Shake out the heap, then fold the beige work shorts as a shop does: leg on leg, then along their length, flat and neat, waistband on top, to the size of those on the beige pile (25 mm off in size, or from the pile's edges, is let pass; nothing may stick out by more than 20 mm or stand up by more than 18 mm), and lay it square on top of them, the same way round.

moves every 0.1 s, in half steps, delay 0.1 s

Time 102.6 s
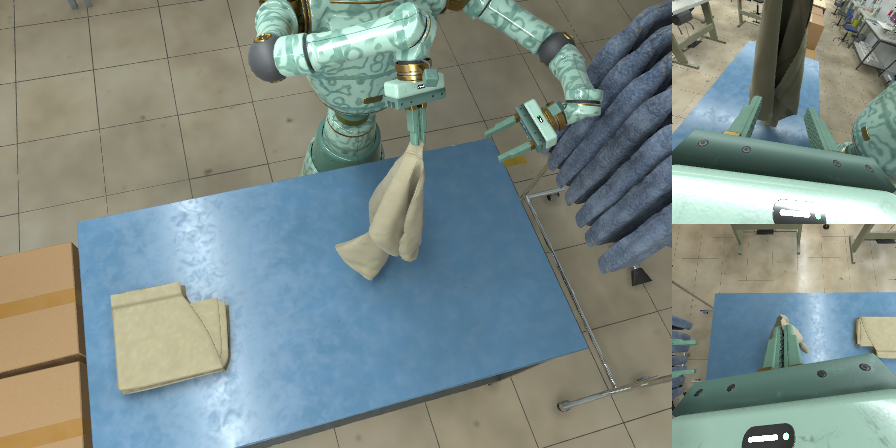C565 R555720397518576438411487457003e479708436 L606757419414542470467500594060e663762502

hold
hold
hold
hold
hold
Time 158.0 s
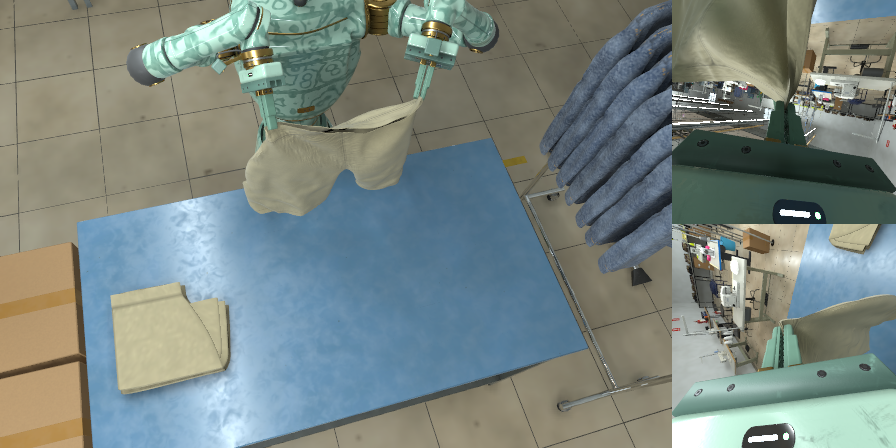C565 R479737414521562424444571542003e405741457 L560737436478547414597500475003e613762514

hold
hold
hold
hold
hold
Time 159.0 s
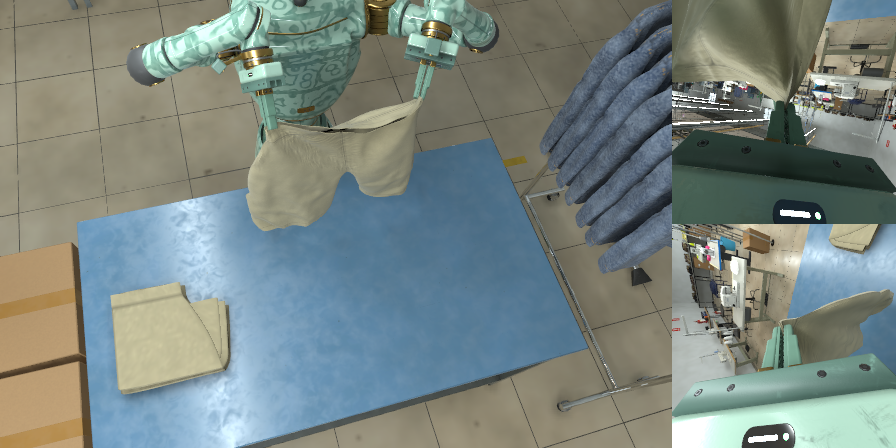C565 R479737414521562424444571542003e405741457 L560737436478547414597500475003e613762514

hold
hold
hold
hold
hold
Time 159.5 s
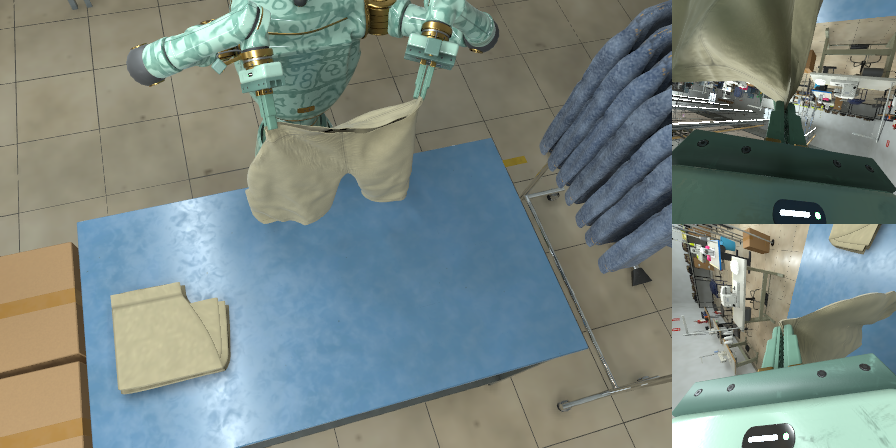C565 R479737414521562424444571542003e405741457 L560737436478547414597500475003e613762514

hold
hold
hold
hold
R496500513502500501500 L498500516
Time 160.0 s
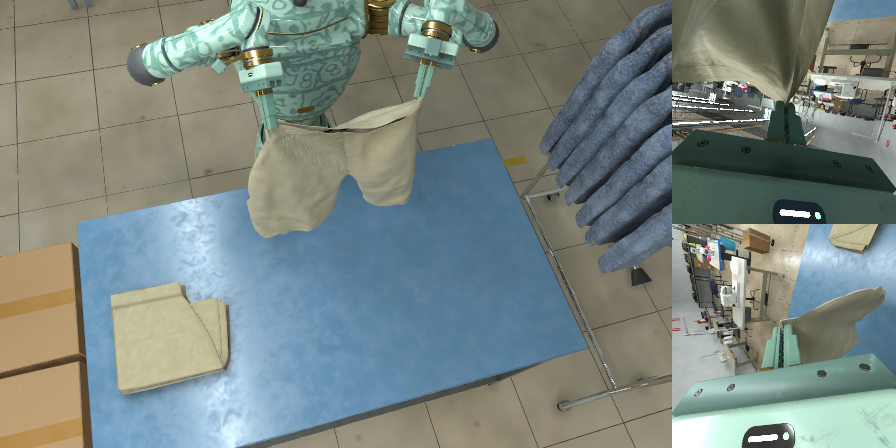C565 R479737414521562424444571542003e405741457 L560737436478547414597500475003e613762514

R492500527504502499500 L494500529502502499500
R487498538506502500500 L491498539
R487498540506502500500 L492498541504504499500
R486500542508502500500 L492500543505504497500
R487502544508502500500 L491502545505504497500
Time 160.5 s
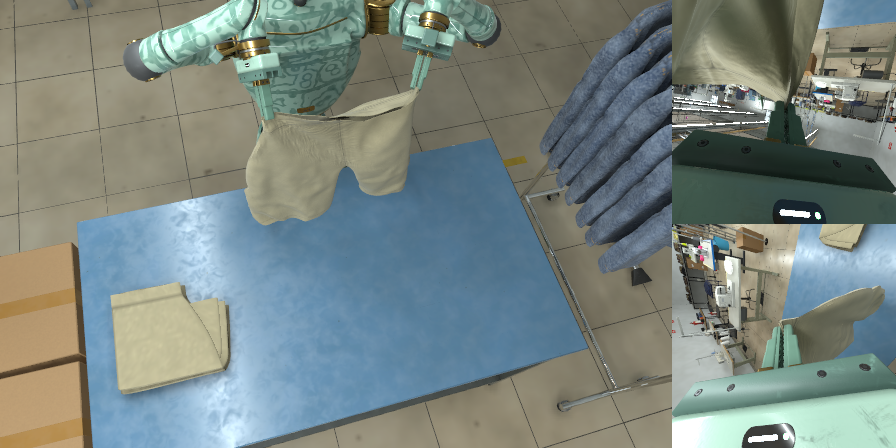C565 R477737421521565427445569546003e404739459 L559737444477549416596500473003e615761517

R485502546508504500500 L488504549504504499500
R484504549511504499500 L487504552506504500500
R486504550511504499500 L489504553507504498500
R485506552510502501500 L487506554507506498500
R483508551510502501500 L487508554507506498500
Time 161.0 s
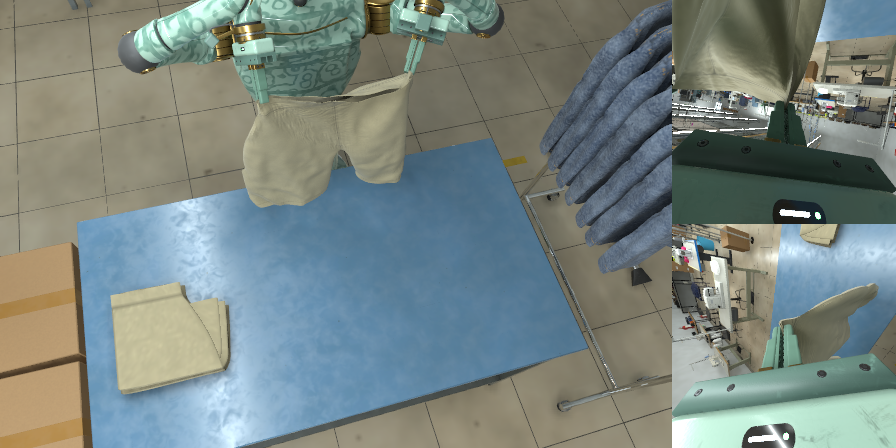C565 R473738434519571432446565553003e401737463 L556738457475553419596500471003e617759524

R482508555513504499500 L486508556507504498500
R484510556515504500500 L483510558509504496500
R483512558514502502500 L483514560512506495500
R482520562515500504500 L482520562514508494500
R481526567517500505500 L481526565517508492500
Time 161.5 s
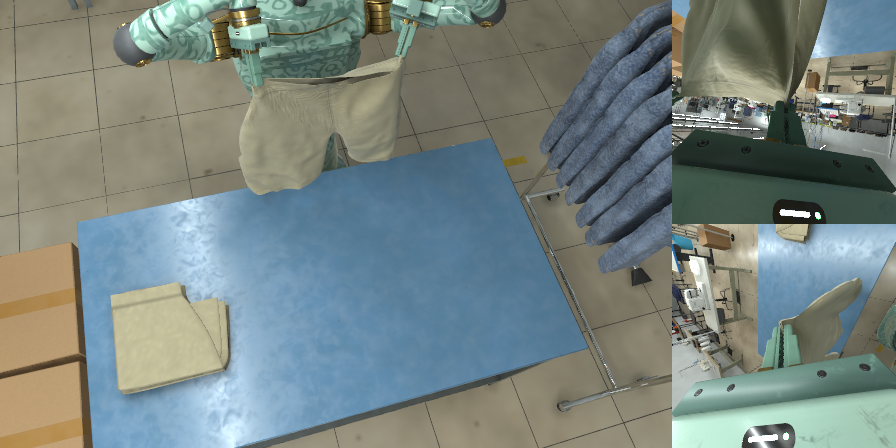C565 R469742448517578440447558561003e398735466 L552742472473560425594500466003e618756531

R482530563517500505500 L482530563519508493500
R484536556517500505500 L485534558519508493500
R488540540519500506500e495508496 L488540540521508493500
R493542525517500505500e496512493 L493542523521506491500
R497544512515500504500e498518485 L497544512519502491500
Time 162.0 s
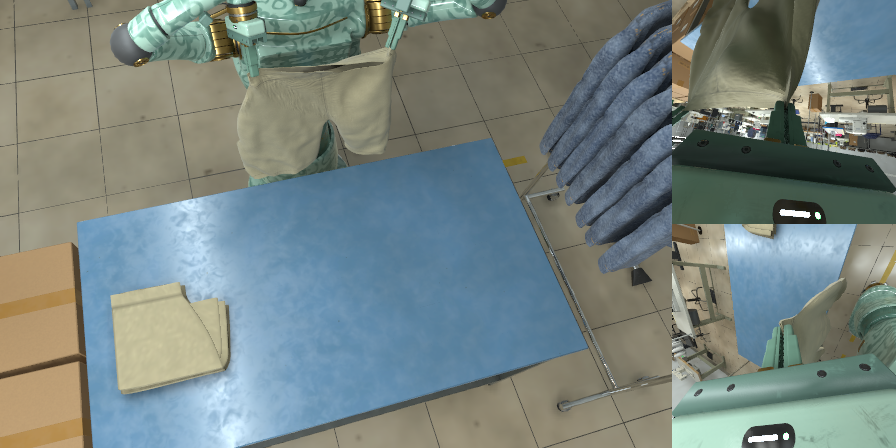C565 R465751462513587453444546569003e396736466 L548751486473573438592500460003e619754536

R498548506513500504500 L498546506517498492500
R498548506513500504500 L499548504519496493500
R499550504512500503500 L499550504519496493500
R499552504512500503500 L499552504517498492500
R499554504512500503500 L499554504516498494500
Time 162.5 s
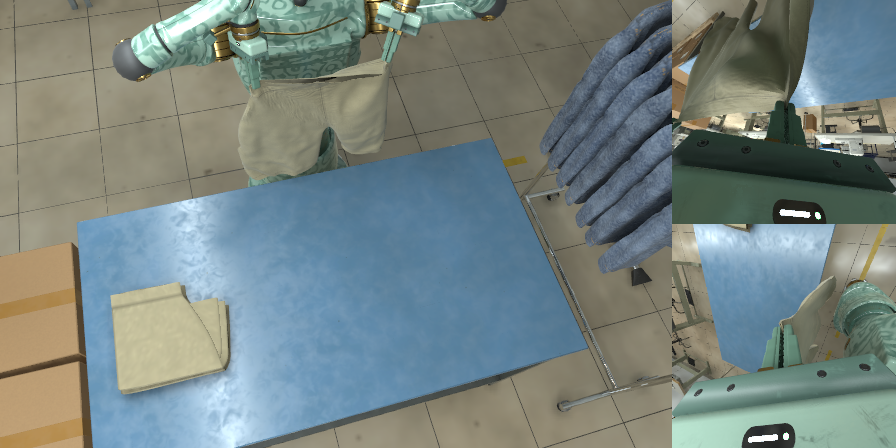C565 R465764463510593464443535574003e396742461 L547764487479584450593500462003e619754535

R499554504512500503500 L501554502516496494500
R499556504512500503500 L501554502516496494500
R499556502512500503500 L499554502514498494500
R499556502512500503500 L499556502514498494500
R499554504510500503500 L499554502514498494500
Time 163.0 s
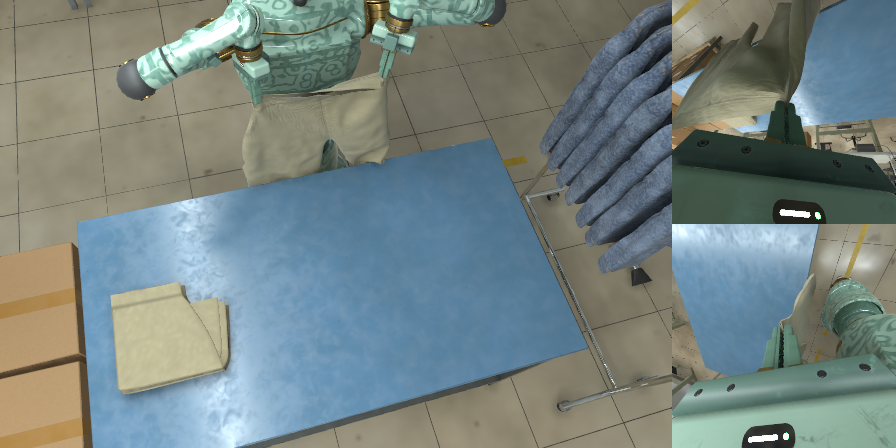C565 R465779464508596474442526577003e397752455 L547779487485591462594500465003e619756531

R499552504508500502500 L499552502514498494500
R499548502508500502500 L499548502512498495500e498518477
R498546501508500502500 L499544502509498496500
R499542502508500502500 L499544502509498496500
R499536502506500502500 L499538502509498496500
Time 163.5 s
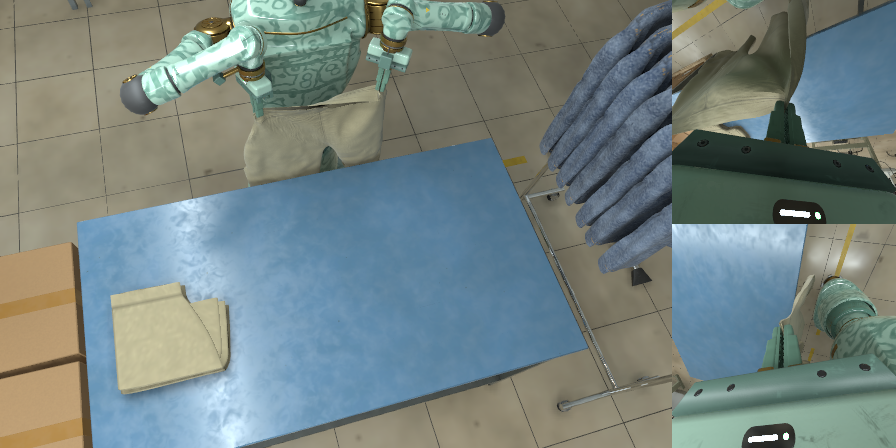C565 R465793464506598481442519579003e396761451 L547793488490595472594500467003e618760526

R499522502 L501522502
hold
hold
hold
hold
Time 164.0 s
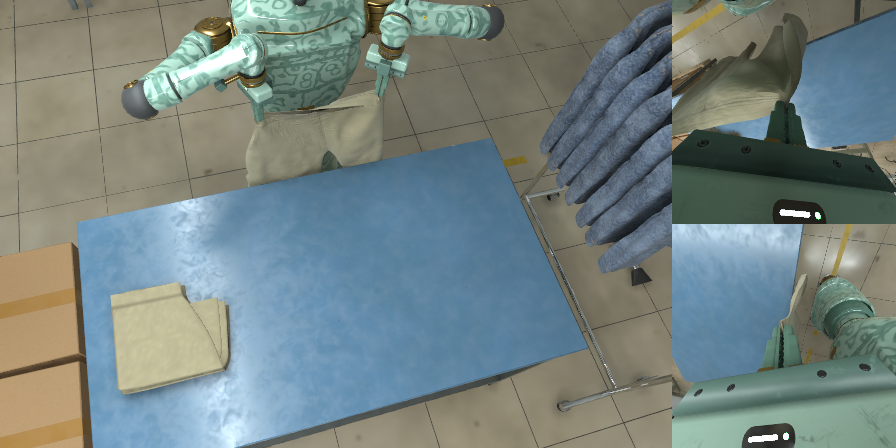C565 R465797464505598483442517580003e396765450 L548797488491596475595500467003e618762525

E500505
E500526
E500555
E500578
E500583
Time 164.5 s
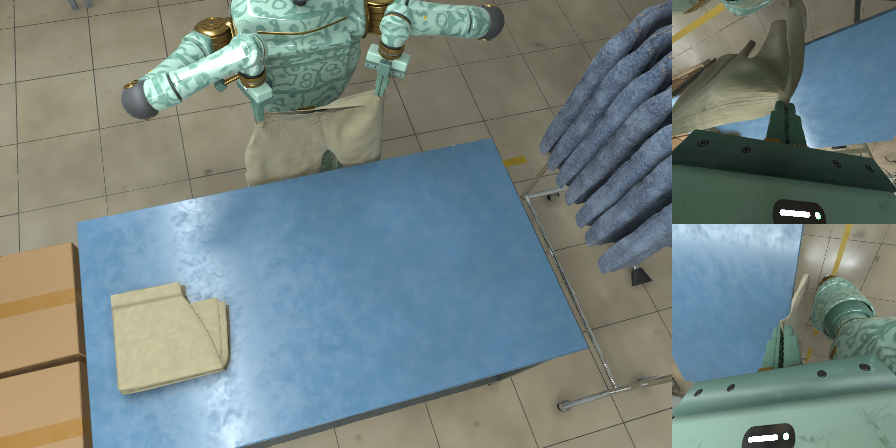C565 R465797464505598483442517580003e396764450 L548797488491596475595500467003e618762525

E500564
hold
hold
hold
hold
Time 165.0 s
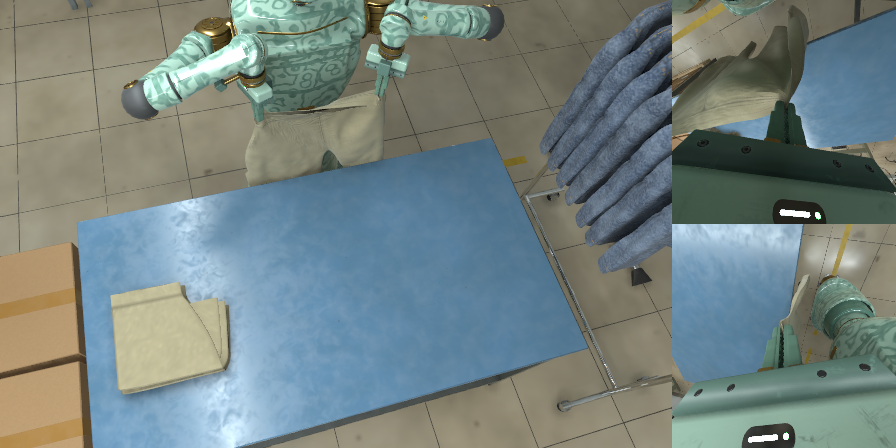C565 R465797464505598483442517580003e396764450 L548797488491596475595500467003e618762525

hold
hold
hold
hold
hold
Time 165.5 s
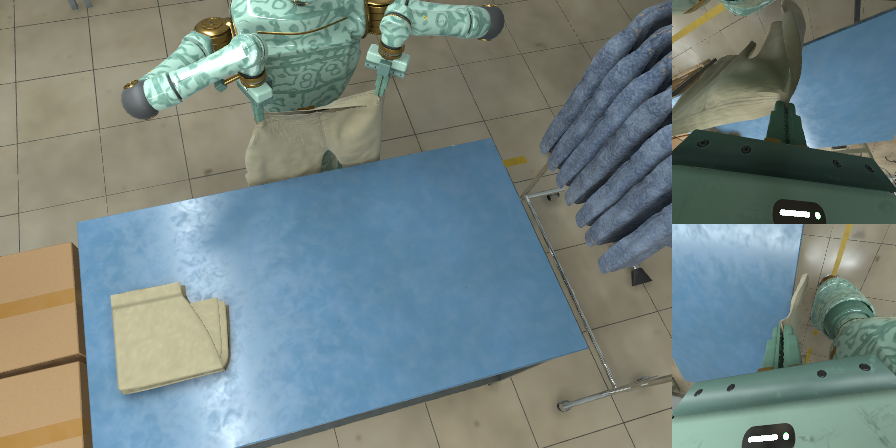C565 R465797464505598483442517580003e396764450 L548797488491596475595500467003e618762525

hold
hold
hold
hold
hold
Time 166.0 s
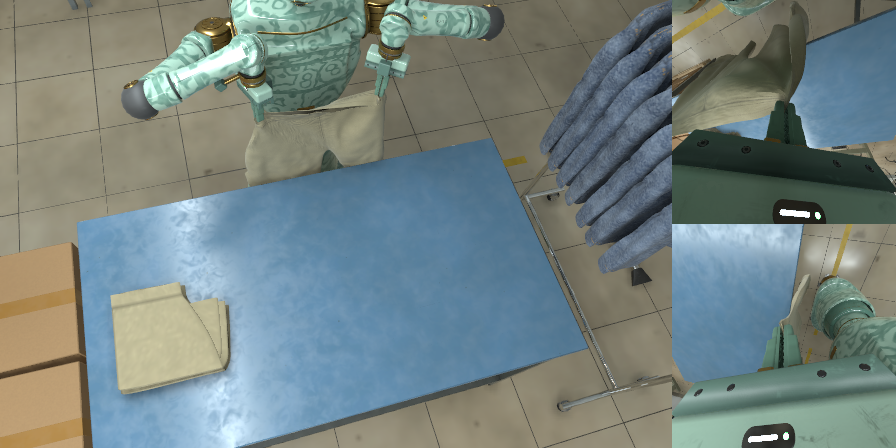C565 R465797464505598483442517580003e396764450 L548797488491596475595500467003e618762525

hold
hold
hold
hold
hold
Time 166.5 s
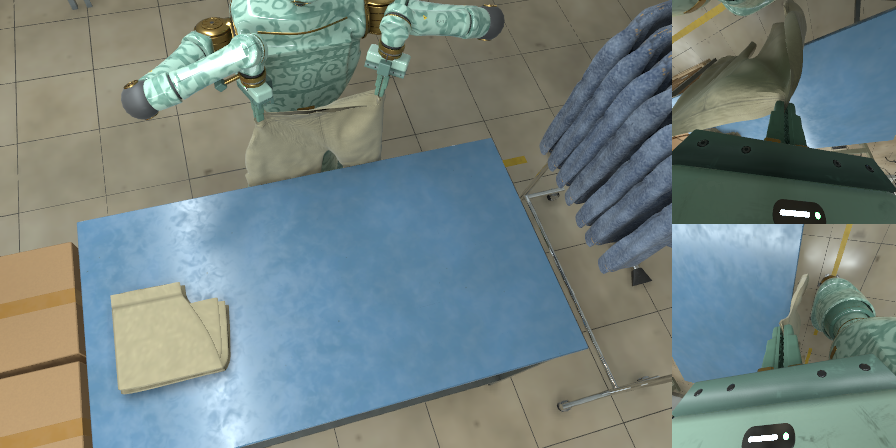C565 R465797464505598483442517580003e396764450 L548797488491596475595500467003e618762525

hold
hold
hold
hold
hold
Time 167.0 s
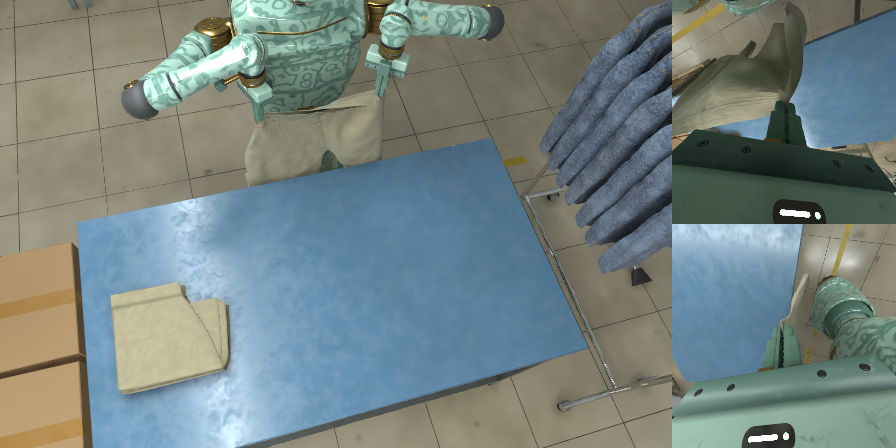C565 R465797464505598483442517580003e396764450 L548797488491596475595500467003e618762525

hold
hold
hold
hold
hold
